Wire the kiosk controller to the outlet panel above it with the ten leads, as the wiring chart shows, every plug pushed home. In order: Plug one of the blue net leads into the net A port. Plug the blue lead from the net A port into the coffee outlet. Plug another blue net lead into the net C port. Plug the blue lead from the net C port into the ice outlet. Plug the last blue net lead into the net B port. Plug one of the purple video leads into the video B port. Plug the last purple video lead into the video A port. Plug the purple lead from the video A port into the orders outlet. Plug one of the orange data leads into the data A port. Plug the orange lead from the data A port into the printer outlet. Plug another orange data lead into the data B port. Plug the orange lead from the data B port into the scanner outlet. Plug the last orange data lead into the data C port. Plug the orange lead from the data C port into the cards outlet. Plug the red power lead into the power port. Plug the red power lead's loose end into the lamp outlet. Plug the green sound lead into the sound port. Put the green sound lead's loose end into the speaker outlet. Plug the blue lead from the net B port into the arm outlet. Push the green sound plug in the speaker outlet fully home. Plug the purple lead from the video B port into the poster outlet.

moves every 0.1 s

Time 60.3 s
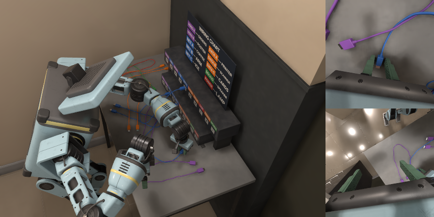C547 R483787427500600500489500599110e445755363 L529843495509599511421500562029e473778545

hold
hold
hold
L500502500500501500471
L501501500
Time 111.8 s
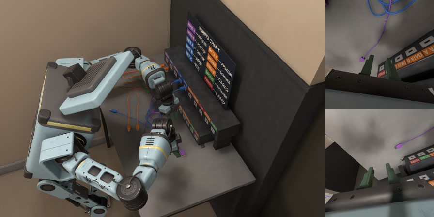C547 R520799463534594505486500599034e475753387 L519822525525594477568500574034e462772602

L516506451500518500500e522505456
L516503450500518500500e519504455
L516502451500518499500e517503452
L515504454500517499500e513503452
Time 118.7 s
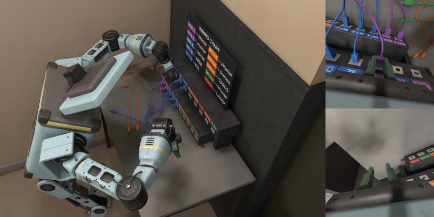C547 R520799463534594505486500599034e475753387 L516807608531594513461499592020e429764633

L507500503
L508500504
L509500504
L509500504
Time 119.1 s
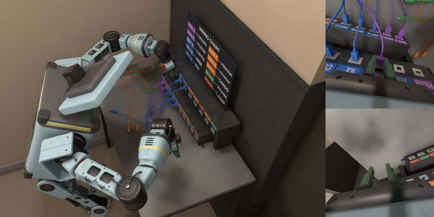C547 R520798463534594505486500599034e475753387 L518807609530595513461499592020e431764632

hold
hold
hold
L501500501
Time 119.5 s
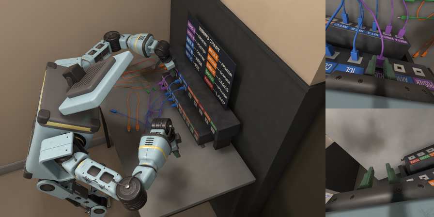C547 R520798463534594505486500599034e475753387 L518807609529595513462499592020e432764632

L498500499
hold
L498500499
hold
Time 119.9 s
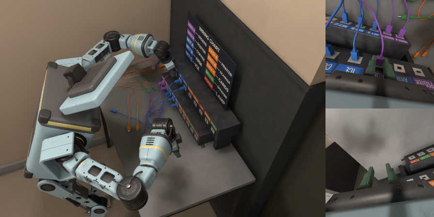C547 R521799463534594505486500599034e475753387 L518807609531594514461499592020e431764632

hold
L498500499500500500514
hold
L498499499
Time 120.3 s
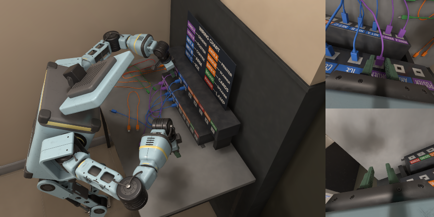C547 R520799463534594505486500599034e475753387 L518807609531594514461499592034e430764632

hold
L500498500
L497490499
L491481497
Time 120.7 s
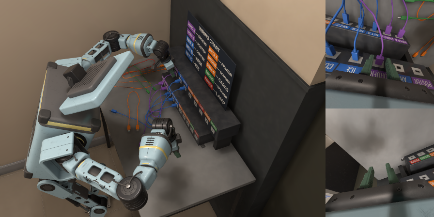C547 R520799463534594505486500599034e475753387 L517805609531594514461500592034e430764632

L477481494e485491507
L463488493e474494512
L455499504499499500500e462501516
L455509517498498500500
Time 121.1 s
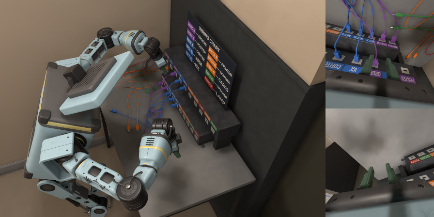C547 R520799463534594505486500599034e475753387 L503800608532594514461500592034e419762637

L459515526497497500500
L463518532497497500500
L470518537498498499500
L476518541498498499500
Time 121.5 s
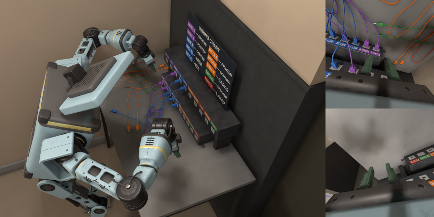C547 R520799463534594505486500599034e475753387 L487807621532594511457504590034e398766642

L480518544498497499500
L482519545498497499500
L483519545498497499500
L482518545498497499500
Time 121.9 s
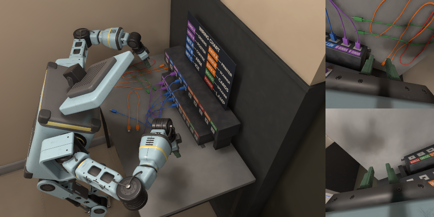C547 R520799463534594505486500599034e475753387 L479815640533594509454508588034e384767642

L482518546498497498500
L487518545498497498500
L505514540
L525509534499498500500
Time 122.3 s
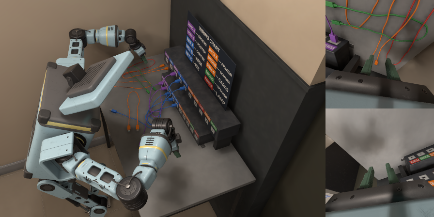C547 R520798463534594505486500599034e475753387 L475822660535593508450511586034e380767642

L540505526
L547502520e551501501
L548502515
L543503514501500499500
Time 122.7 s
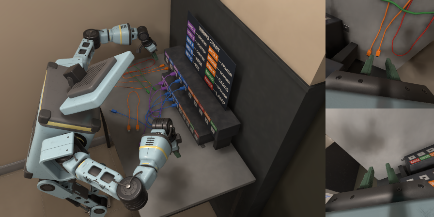C547 R520799463534594505486500599034e475753387 L494824670535593507449512585034e401768642

L528513508
L513517503
L504511501
L502503500
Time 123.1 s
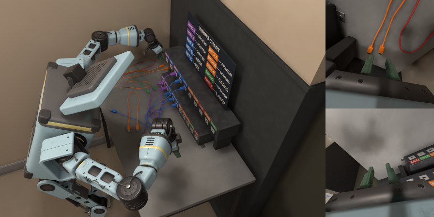C547 R520799463534594505486500599034e475753387 L501830672535593508450512586034e410770640

hold
hold
L500509499500500500492
L501518499
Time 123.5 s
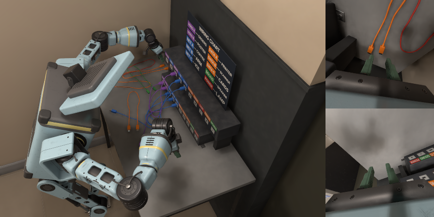C547 R520799463534594505486500599034e475753387 L501831672535593508450512586033e410770640

L501523499
L501523499
L501520499
L501516500
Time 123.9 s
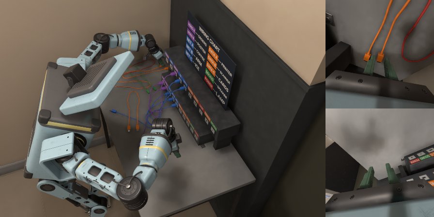C547 R520799463534594505486500599034e475753387 L502841672535593508450512586026e412773640

L500509500
hold
hold
L500501500499500500474
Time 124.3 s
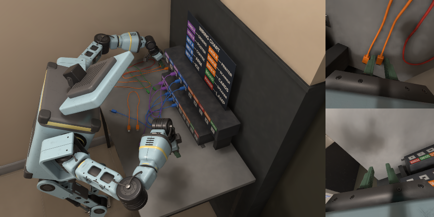C547 R520799463534594505486500599034e475753387 L502843672536593508450512586026e412774639

hold
L500501499
hold
hold
hold
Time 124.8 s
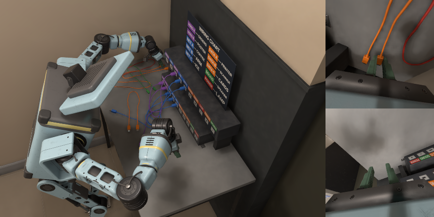C547 R520799463534594505486500599034e475753387 L502843672536593508449512585017e412774639

L500490500
L498477499
L488467496
L476466492
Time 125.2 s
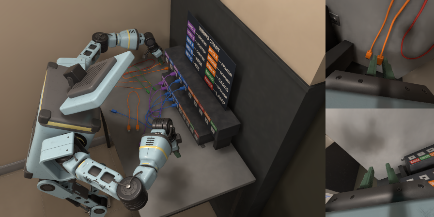C547 R521799463534594505486500599034e475753387 L500834671536593507449512585016e408772641

L463476488
L454490484
L450498481500501501500
L455499478
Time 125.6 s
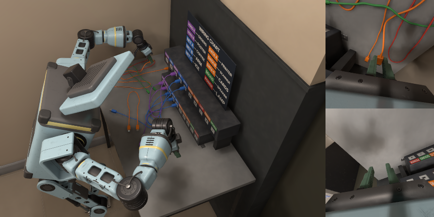C547 R520799463534594505486500599034e475753387 L481828664536593508450512586016e387768643

L473496467500501501500
L493493456500501502500
L509491451500502502500
L516490451501502502500
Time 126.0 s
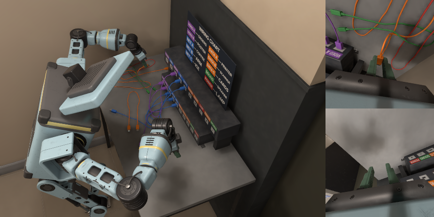C547 R520799463534594505486500599034e475753387 L476825647534594508451511587016e380767642

L518488451501502502500
L518484453500502501500
L517476456500502501500
L516471459501502501500e531495500
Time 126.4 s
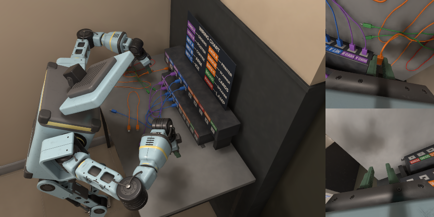C547 R520799463534594505486500599034e475753387 L483817627532594508453508588016e391768643

L516471459501502502500e533491499
L517473458
L518479456500502502500
L519484454501503501500
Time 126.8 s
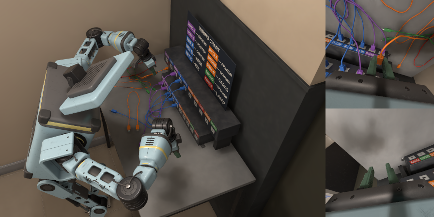C547 R520799463534594505486500599034e475753387 L491806609530595509456506589017e407764641

L520491452501502501500
L520496451501502502500
L520498451500502502500e547492479
L520499451500502501500e544492477
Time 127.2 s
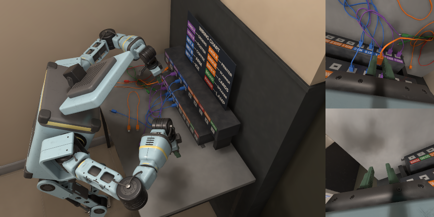C547 R520799463534594505486500599034e475753387 L499803587528596509458504591017e428762634

L520500451501502501500e543494474
L520502450501503501500e543496470
L520504451501503501500e540497468
L520508454501502501500e537500466
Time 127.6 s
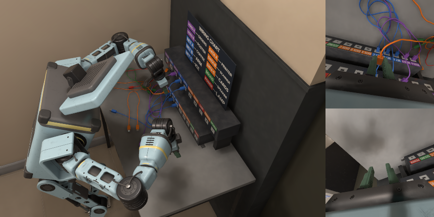C547 R520799463534594505486500599034e475753387 L508804566527596510462501592017e446760621

L518519466e527505473
L515531479500501500500
L511538492
L508539501
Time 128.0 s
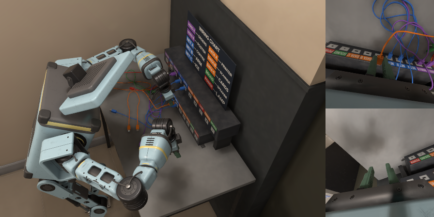C547 R520799463534594505486500599034e475753387 L515816555526596510463500593017e455765612

L507539504
L508538504
L509531503
L508523503e502508497
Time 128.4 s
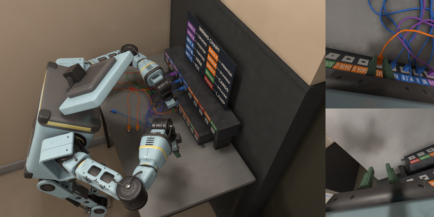C547 R520799463534594505486500599034e475753387 L518832557526596510463500593017e456773611

L505513503
hold
hold
hold
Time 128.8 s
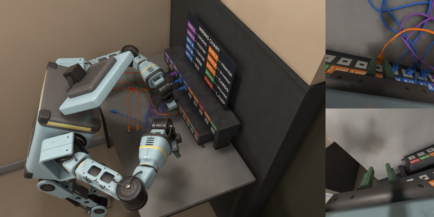C547 R520799463534594505486500599034e475753387 L519835558526596510463500593017e456774611

L502499501
L504498502
L505498503
L505499502
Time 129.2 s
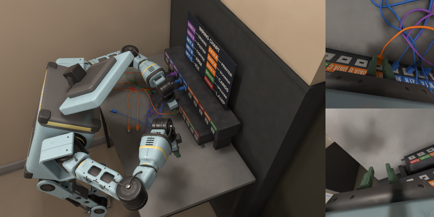C547 R520799463534594505486500599034e475753387 L521834559526596510463500593017e456773610

L505500502
L506500502
L507500503
L508500504
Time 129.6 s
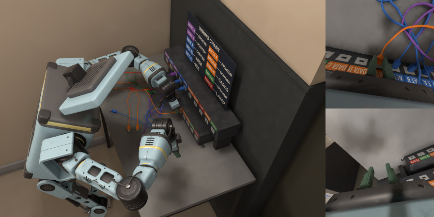C547 R520799463534594505486500599034e475753387 L523834559525596510463500593017e457774610

L509500504501500499500
L510500504
hold
hold
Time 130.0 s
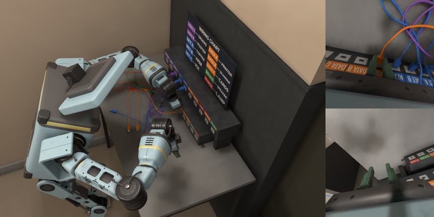C547 R520798463534594505486500599034e475753387 L524835560524596510463499593016e457774609

hold
hold
L502500501
L499499499
L498499499
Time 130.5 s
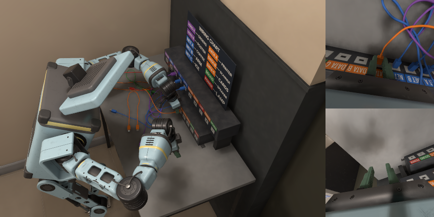C547 R520799463534594505486500599034e475753387 L524835560526596511463500593016e457774609

hold
hold
L500499500500500498500
L503499500501500497500
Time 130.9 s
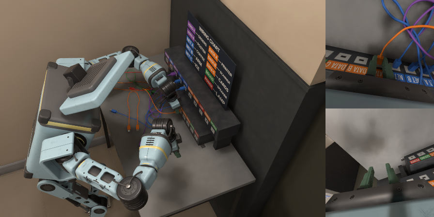C547 R520799463534594505486500599034e475753387 L524835560527596511463500593016e456774610

L506499502
L508499503
L508499503
hold
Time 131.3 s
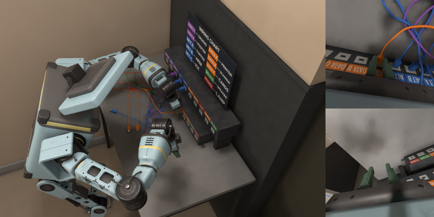C547 R520798463534594505486500599034e475753387 L524835560527596511463500593016e457774609

hold
L503499501
L499499499
hold
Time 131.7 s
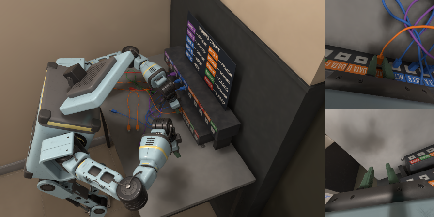C547 R521799463534594505486500599034e475753387 L524835560529595512463500593016e457774610

L499499499
hold
hold
L499499499500500500515
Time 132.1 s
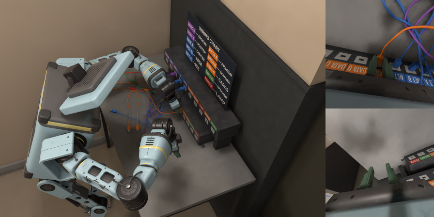C547 R520799463534594505486500599034e475753387 L524835560529595512463500593016e456774610

L499499499500500500514
hold
hold
L500498500
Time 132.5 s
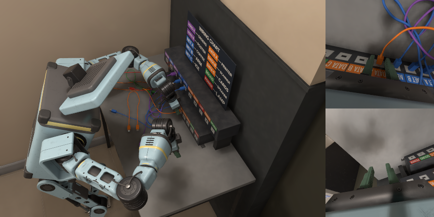C547 R520799463534594505486500599034e475753387 L524835559529595512463500593030e456774610

L499488500
L497476499e499485503
L491463496e497479505
L485455494e496478505
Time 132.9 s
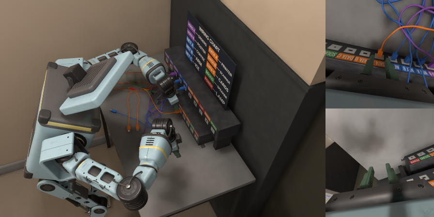C547 R520799463534594505486500599034e475753387 L521822558529595512463500593030e456769611

L482451493e496477504
L482456493e497479502
L485465494e497482502
L489475495
